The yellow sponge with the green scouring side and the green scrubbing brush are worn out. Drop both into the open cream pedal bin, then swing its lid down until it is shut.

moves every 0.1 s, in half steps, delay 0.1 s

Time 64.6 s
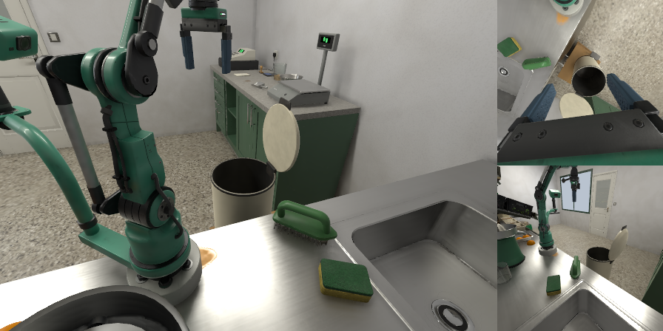C532 R480517369500600500409500542076

hold
R511510491500506500500
R528524479500514500500
R550542462500526500500
R568558446500536500500
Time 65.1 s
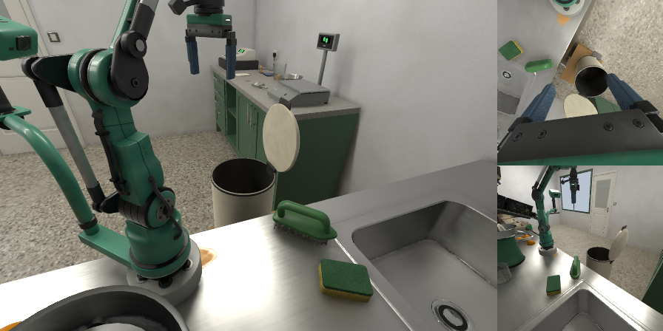C532 R485522365500600500414500550076

R579568436500542500500
R583570434500544500500
R583568434500544498500
R583568434498544498500
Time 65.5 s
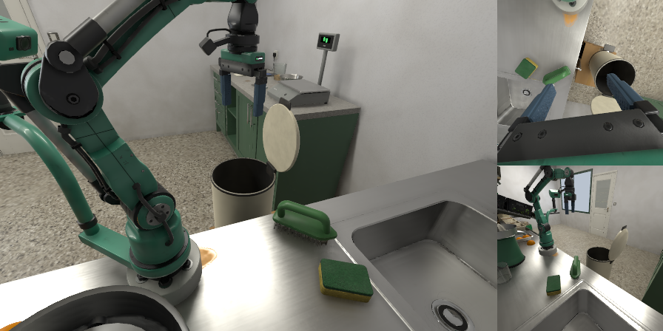C532 R502536352500600500433499574076

R583570434498544500500
R583570436500544500500
R583572436500546498500
R583572436500544498500
